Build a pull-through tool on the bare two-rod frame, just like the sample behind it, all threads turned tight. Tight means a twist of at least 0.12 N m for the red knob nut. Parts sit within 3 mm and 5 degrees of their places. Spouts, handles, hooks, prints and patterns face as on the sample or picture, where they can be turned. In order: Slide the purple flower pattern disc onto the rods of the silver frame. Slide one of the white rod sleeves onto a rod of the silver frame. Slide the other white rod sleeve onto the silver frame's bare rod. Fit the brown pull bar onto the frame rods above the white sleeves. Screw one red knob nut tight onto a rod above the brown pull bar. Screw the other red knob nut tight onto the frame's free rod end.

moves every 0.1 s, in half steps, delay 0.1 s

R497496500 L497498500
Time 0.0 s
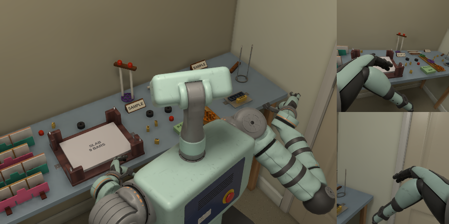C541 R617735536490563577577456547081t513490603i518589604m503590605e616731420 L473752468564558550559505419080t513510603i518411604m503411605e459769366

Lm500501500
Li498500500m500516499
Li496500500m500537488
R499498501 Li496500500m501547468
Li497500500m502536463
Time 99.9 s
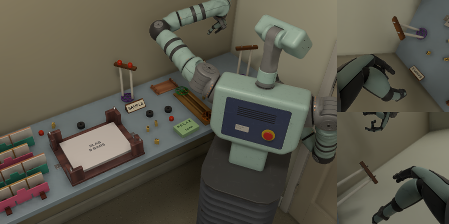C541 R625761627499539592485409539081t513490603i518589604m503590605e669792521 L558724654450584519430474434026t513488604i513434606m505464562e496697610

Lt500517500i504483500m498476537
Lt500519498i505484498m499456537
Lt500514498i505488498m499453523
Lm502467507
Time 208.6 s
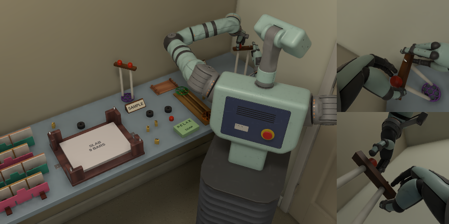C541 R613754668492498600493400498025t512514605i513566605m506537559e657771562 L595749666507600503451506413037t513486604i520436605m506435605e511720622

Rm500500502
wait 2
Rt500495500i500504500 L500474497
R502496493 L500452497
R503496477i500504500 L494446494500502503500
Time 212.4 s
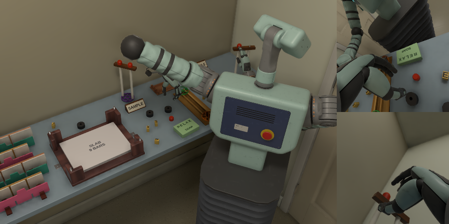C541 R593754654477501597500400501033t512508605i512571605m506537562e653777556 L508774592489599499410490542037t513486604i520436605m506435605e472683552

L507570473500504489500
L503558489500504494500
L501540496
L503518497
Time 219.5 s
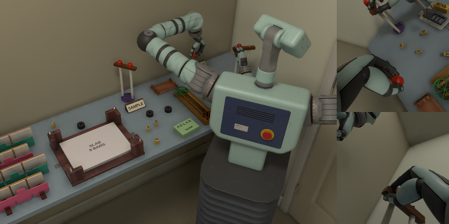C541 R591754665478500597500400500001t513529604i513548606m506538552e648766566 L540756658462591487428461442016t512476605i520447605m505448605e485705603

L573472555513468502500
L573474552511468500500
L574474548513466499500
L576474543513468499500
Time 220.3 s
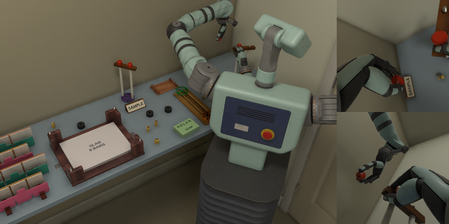C541 R591754665478500597500400500001t513529604i513548606m506538552e648766566 L572746680472595483466474409016t512476605i520447605m505448605e516705623

L572478511514468492500
L569478505514470492500
L567480494514470492500
L562482484513470490500
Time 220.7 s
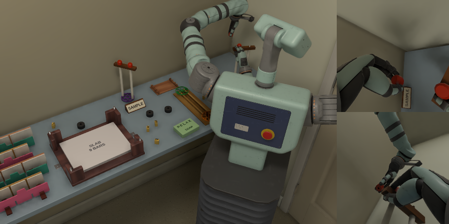C541 R591754665478500597500400500001t513529604i513548606m506538552e648766566 L588741684481597486489484402016t512476605i520447605m505448605e531702626

L556482471513468490500
L550484460513468487500
L547486451513470487500
L543488447511472489500
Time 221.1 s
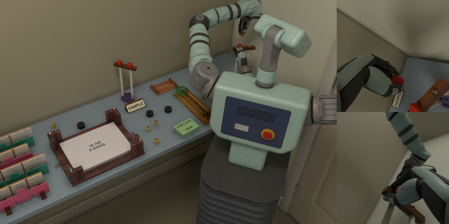C541 R591754665477500597500400500001t513529604i513548606m506538552e648766566 L600738678491599493511494401016t512476605i520447605m505448605e539699625

L537502452510476490500
L527516462507480493500
L514526480m500508496
L504530493
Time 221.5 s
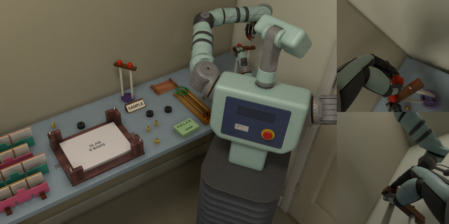C541 R591754665477500597500400500001t513529604i513548606m506538552e648766566 L608739669499600500529500404016t512476605i520447605m505448605e543695624

L500520497
hold
hold
hold
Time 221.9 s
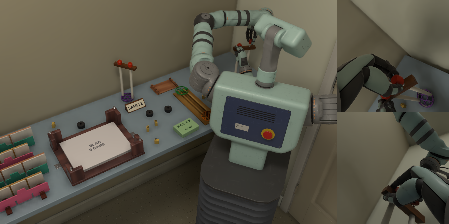C541 R591754665477500597500400500001t513529604i513548606m506538552e648766566 L609744668500600500530500405016t512476605i520447605m506448605e544697625

hold
L497504497
L496510499501502499500
L496508499501516499500
L500502497500530500500
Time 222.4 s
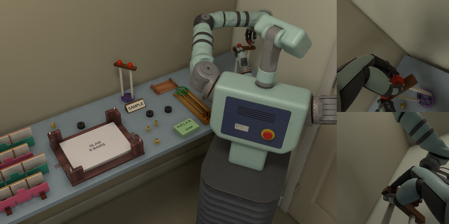C541 R591754665477500597500400500001t513529604i513548606m506538552e648766566 L608745669500600500530500405016t512476605i520447605m506448605e543698625

L500502497500536500500
L501502499500538500500
L501500499500538500500
L500500497500538500500
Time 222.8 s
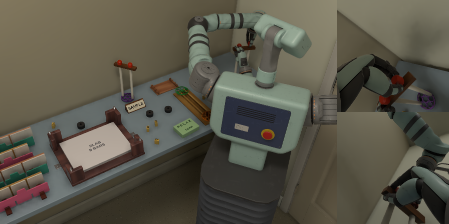C541 R591754665477500597500400500001t513529604i513548606m506538552e648766566 L608747669500600500505500400016t512477605i520447605m506448605e536702626

L500502497500538500500
L501504499500538500500
L501502499500538500500
L501500499500542500500
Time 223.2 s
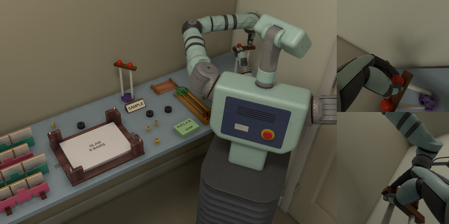C541 R591754665477500597500400500001t513529604i513548606m506538552e648766566 L608748669500600500476500403016t512477605i520447605m506448605e530706626

L501500499499560499500
L501500496499580499500
L500498497501590499500
L501498499501592499500
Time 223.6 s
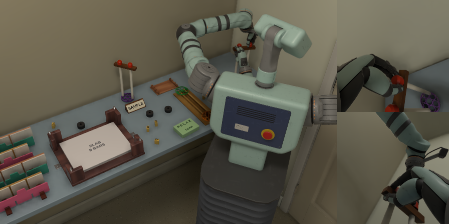C541 R591754665477500597500400500001t513529604i513548606m506538552e648766566 L609748669500600499436499423016t512477605i520447605m506448605e524711626

L503498497500592500500
L503498497500592500500
L503498497500594500500
L503498497500594500500
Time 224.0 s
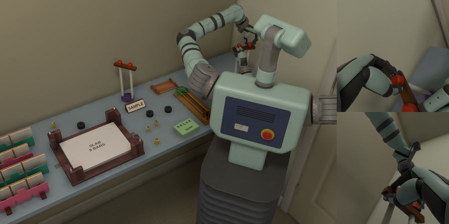C541 R591754665477500597500400500001t513529604i513548606m506538552e648766566 L609748669500600500402500482016t512477605i520447605m506448605e527718626

L503498497501592501500
L503496494503588500500
L503496494501570501500e609484489
L501496496501548501500
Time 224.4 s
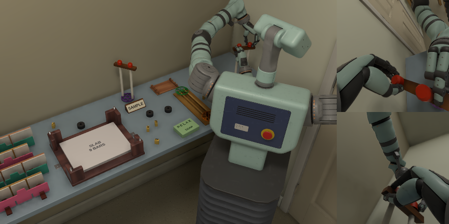C541 R591754665478500597500400500001t513529604i513548606m506538552e648766566 L609748669501600500413501549016t512477605i520447605m506448605e545718627

L500498494501524501500
hold
hold
hold
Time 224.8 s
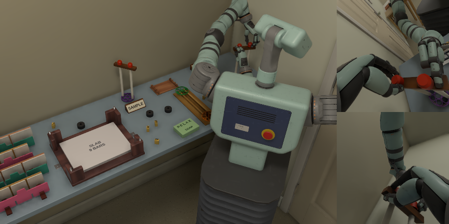C541 R591754665478500597500400500001t512529604i513548606m506538552e648767566 L609748669501600500426501567016t512477605i520447605m506448605e556716626

hold
hold
L500498494500498500500t501492498i499504499m500505498
L500498494500488500500t500499500i500501500m500501500
L500498497500456503500t500501500i500499500m500499500
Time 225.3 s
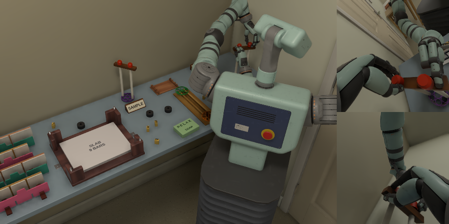C541 R591754665477500597500400500001t512529604i513548606m506538552e648767566 L609748669501600500425501567016t512477605i520447605m506448605e556716626

L499496496501422501500t500501500i500498500m500498500e402544511
L497498497501406499500t500501500i500497500m500498500
L497496497500404497500t500502500i500497500m500497500
L501496496500404497500t500505500i500494500m500493500
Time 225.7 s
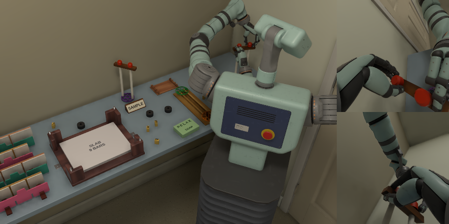C541 R591754665477500597500400500001t512529604i513548606m506538552e648767566 L609748669499600500403499523020t512479605i520445605m506446605e538723627

L503496494500404497500t501504500
L503496494499404499500t501502500i500496500
L501496496500404500500
L501496499500404500500
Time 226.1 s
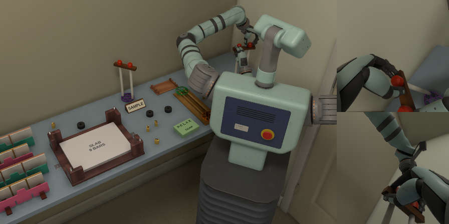C541 R591754665477500597500400500001t512529604i513548606m506538552e648767566 L609748668500600500412499452030t513483605i520440605m506440605e525721626

L501496499500404500500
L503496497501404499500
L503496497501404499500
L503496497500404500500
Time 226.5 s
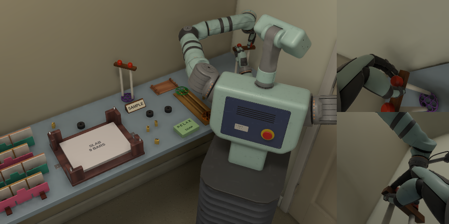C541 R591754665477500597500400500001t512529604i513548606m506538552e648767566 L609748668500600500466500406031t513483605i520439605m506439605e529713627

L501496496499404501500
L500496497499404501500
L500496497501410501500
L501494496501442501500
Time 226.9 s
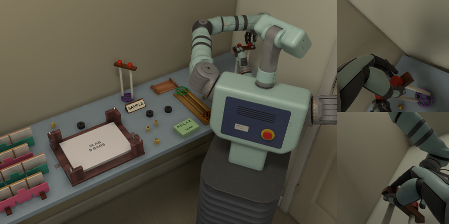C541 R591754665478500597500400500001t512529604i513548606m506538552e648767566 L609748669501600500536499407031t513483605i520439605m506439605e545704626

hold
hold
hold
hold
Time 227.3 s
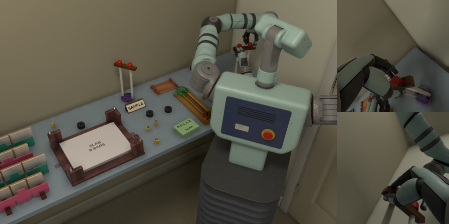C541 R591754665477500597500400500001t512529604i513548606m506538552e648767566 L609748668500600500559500419031t513483605i520439605m506439605e552701625

hold
Lt500496500i500501500m500501500
L500496497500502500500t500493500i500506500m500506500
L499494499t500493500i500511500m500511500
L497492497500502500500t500494499i500508500m500505500
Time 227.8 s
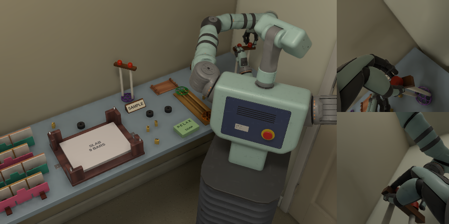C541 R591754665477500597500400500001t513529604i513548606m506538552e648767566 L609748668500600500558500419023t513479605i520442605m506443605e552701625

L499494496500504500500t500500499i500505500m500505500
L500496497500512500500t500495498i500501499m499502499
L500496497500548500500t500489497i499503498m499504498
L500496497500586500500t501483496i499505498m499505497
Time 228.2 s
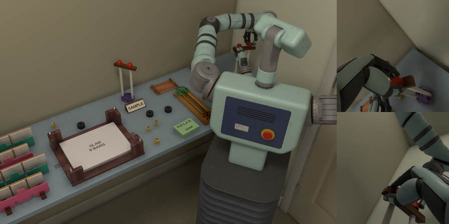C541 R591754665477500597500400500001t513529604i513548606m506538552e648767566 L609748668500600500550500413018t513478604i520447605m505447606e550701625

L497496497500604500500m500506497
L497496497500608500500i499506498
L499496499500610497500t500487496i499507498
L501496499500610497500
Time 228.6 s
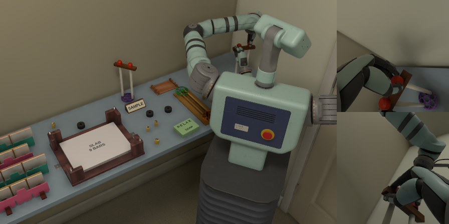C541 R591754665477500597500400500001t512529604i513548606m506538552e648767566 L609748668499600499476499403016t514475604i520447605m505447605e533711627

L501496499500610500500
L501498499500608500500
L501496499500608497500
L500496497499610499500
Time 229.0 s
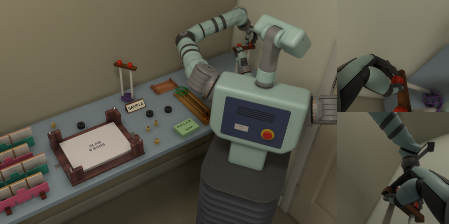C541 R591754665477500597500400500001t512529604i513548606m506538552e648767566 L608748668499600500412499452016t514475604i521447605m505447605e524720626

L500496497500608500500
L503496497500608500500
L503496497500602500500
L503496497500594500500
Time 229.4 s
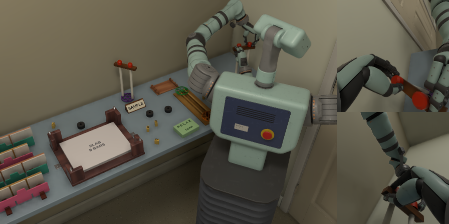C541 R591754665478500597500400500001t512529604i513548606m506538552e648767566 L608748669500600500405500531016t514475604i521447605m505446605e536723627

L503496494500566500500
Rt506530484 L502496493501530501500
hold
Lt498489497i498505499m500505498
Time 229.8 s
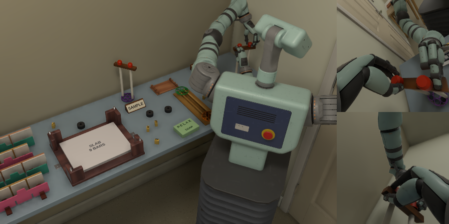C541 R591754665478500597500400500001t513529604i513548606m506538552e648767566 L609748669501600499424501565016t514475604i521447605m505447605e555717626

Lt498491498i499504499
Lt499494498i499503499m500503499
L503496494500496500500t500498500i500501500m500501500
L501496496500486500500t501500500i501500500m500499500
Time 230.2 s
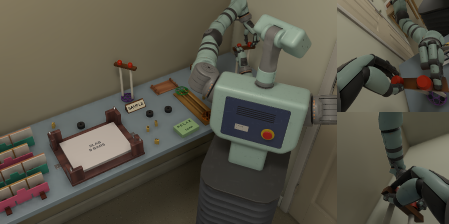C541 R591754665477500597500400500001t513529604i513548606m506538552e648767566 L609748669500600500424500565017t513477605i520447605m505447605e555717626

L499496496501452501500t501500500i500499500m500498500
L499496496501420501500t500501500i500498500m500498500
L497496494501406499500t500502500i500497500m500497500
L499498496500404497500t500505499i500494500m500494500
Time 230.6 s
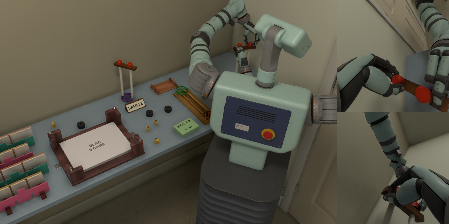C541 R591754665477500597500400500001t513529604i513548606m506538552e648767566 L609747669499600500404499527021t514478605i521445605m505445605e541721627

L501498496500406497500t499504499
L503498497500406500500t499503500
L503496497500406500500
L501496496500406497500
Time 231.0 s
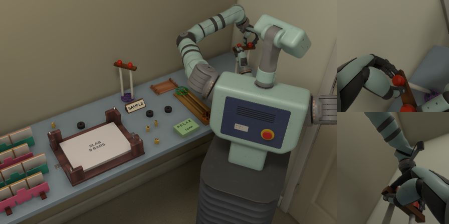C541 R591754665477500597500400500001t513529604i513548606m506538552e648767566 L609748669499600500410499457030t513483604i521440605m505439605e526721626

L501496496500406497500
L501496499500404500500
L501496499500404500500
L503496497500404500500
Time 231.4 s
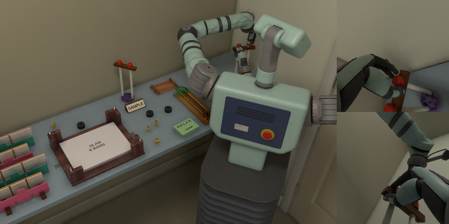C541 R591754665477500597500400500001t513529604i513548606m506538552e648767566 L608748668500600500460500408031t513483605i521439605m505439605e526713626

L501498496500404500500
L500496497500404500500
L500496497499404501500
L503496497500414503500
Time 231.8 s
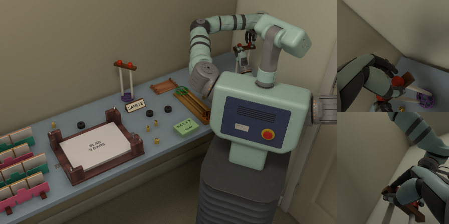C541 R591754665478500597500400500001t513529604i513548606m506538552e648767566 L608748669501600500530500405031t513483605i521439605m505439605e540705626

L503494497500448503500
L501494496
L499496496500498500500
hold
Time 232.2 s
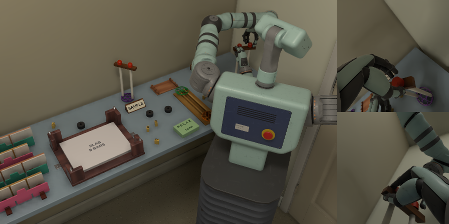C541 R591754665477500597500400500002t513529604i513548606m506538552e648767566 L609747669500600500559500419031t513483605i521439605m505439605e552699624

hold
hold
hold
Lt500493500i499505500m500504500
L499498496500502500500i499511500m500510500
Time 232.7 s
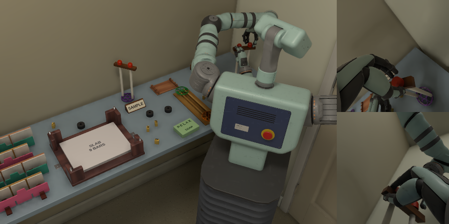C541 R591754665477500597500400500001t513529604i513548606m506538552e648767566 L609747668500600500559500419030t513483605i521440605m505439605e552699625

Lt500493500i500506500m500511500
L500496497500502500500t500495500i500506500m500505500
L500496497500504500500t500497499i500502499m500500499
L500496497500512500500t500492497i499504498m500502498
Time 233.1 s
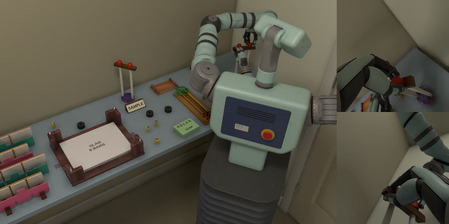C541 R591754665477500597500400500001t513529604i513548606m506538552e648767566 L609747668500600500557500418018t513478605i520448606m506446606e551699625

L500498497500548500500t501487496i499506498m499505498
L500498497500586500500
L497496497500604500500t500490498i499505499
L497496497500608500500t500489497m500505498
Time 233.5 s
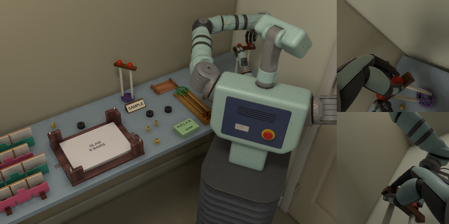C541 R591754665477500597500400500002t513529604i513548606m506538552e648767566 L609748668500600500516500401016t514476604i520448605m505447605e542704626

L499496499500610497500t500488496i499506498
L501496499500610497500t500487496
L501496499501610499500t499487496m500505498
L501496499500610500500
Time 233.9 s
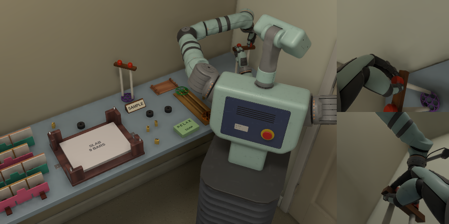C541 R591754665477500597500400500002t513529604i513548606m506538552e648767566 L609748668499600500439499421015t514476604i520448605m505447605e526714626

L501496499499608499500
L500496497499608499500
L500496497499610499500
L503496497500608500500
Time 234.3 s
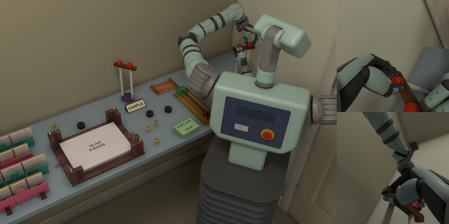C541 R591754665477500597500400500001t513529604i513548606m506538552e648767566 L608748668499600500400499491015t513475604i520448605m505447605e527722626

L503496497501602499500
L503496497500596500500
L501496496501568501500
L502496493501528501500
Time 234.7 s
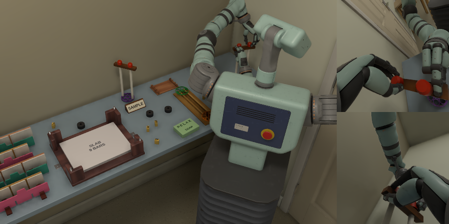C541 R591754665478500597500400500001t513529604i513548606m506538552e648767566 L609748669501600499420501560015t513476604i520448605m505447605e549719627

hold
hold
hold
hold
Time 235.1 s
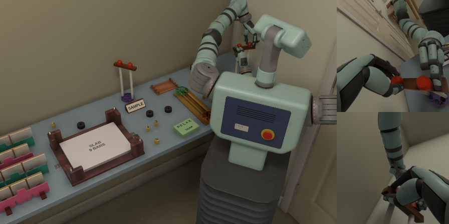C541 R591754665478500597500400500001t513529604i513548606m506538552e648767566 L608748668500600499424501565015t513476604i520448605m505447605e554717626

L501496496501498501500t499489497
L501496496501488501500t499495499i500502499m500502499
L500496494500456500500t500501500i500499500m500499500
L499496496500424500500
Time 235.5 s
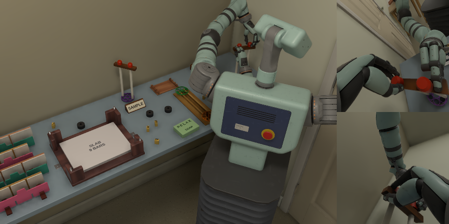C541 R591754665477500597500400500001t513529604i513548606m506538552e648767566 L609748669500600500419500558016t513477605i520448605m505446605e552717626

L497496497500408500500t501501500i500498500m500498500
L499496496501404499500t501501500i500497500m500498500
L501496496501404499500t501503500i500496500m500496500
L503496497501404499500t500505500i500492500m500494500
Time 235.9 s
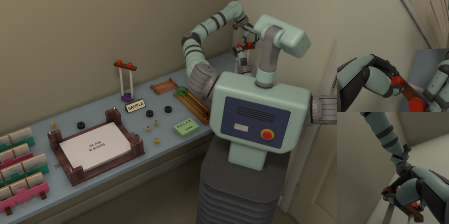C541 R590754665477500597500400500001t513529604i513548606m506538552e648767566 L608748668499600500400499493021t513478605i520445605m505444605e531722627

L503498497499406499500t499504500i500494500m500496500
L501498496499406499500
L501496496500406500500
L501496496500404500500e530472505
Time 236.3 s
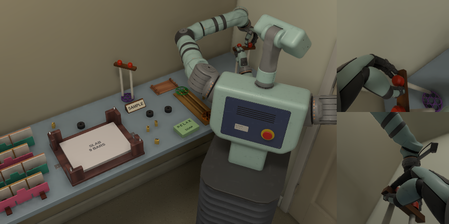C541 R591754665477500597500400500001t513529604i513548606m506538552e648767566 L608748668499600500429499430030t513483605i520439605m505439605e523716626

L501496499501404499500
L501496499501404499500
L503496497500404500500
L503496497499404501500
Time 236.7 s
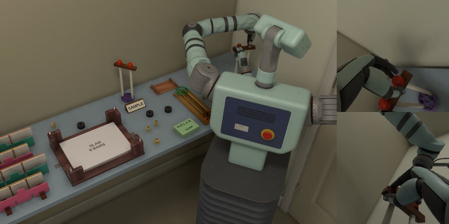C541 R591754665478500597500400500001t513529604i513548606m506538552e648767566 L608748668501600500493500400031t513483605i520439605m505439605e532709627

L501496496499404501500
L501494496501412501500
L500494497501446501500
L500494497500480500500
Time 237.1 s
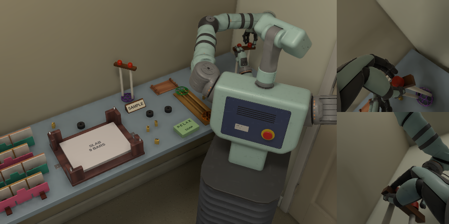C541 R591754665478500597500400500001t513529604i513548606m506538552e648767566 L609748668500600501555500417031t513483605i520439605m505439605e549700625

hold
hold
L500498497
hold
